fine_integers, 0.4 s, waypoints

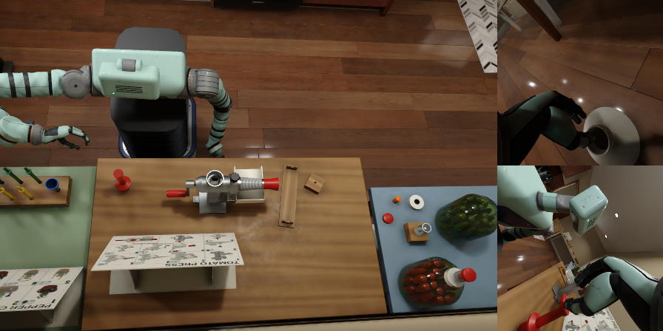R 465 -163 963, 19 59 -79, -25 80 54, 30, tips 13 18 105, 17 60 105, 4 61 105. L 189 320 126, -9 -33 -94, -25 -91 34, 26, tips 13 -20 105, 18 -58 105, 3 -58 105. Base. Camera 1039 208 2173, -38 13 -92, 5 99 12
46518,-16329,96348,-2745,27348,8666,2970,1271,1837,10483,1748,6045,10511,383,6089,10505,18889,32019,12588,27722,-3736,-641,2572,1295,-1992,10467,1772,-5835,10511,343,-5813,10511,0,0,0

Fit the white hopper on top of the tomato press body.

46515,-16326,96355,-2747,27346,8663,2964,1283,1837,10488,1744,6020,10494,381,6010,10459,18175,31956,8607,27720,-3731,-649,2585,1307,-1978,10469,1776,-5853,10515,380,-5846,10510,13,0,0
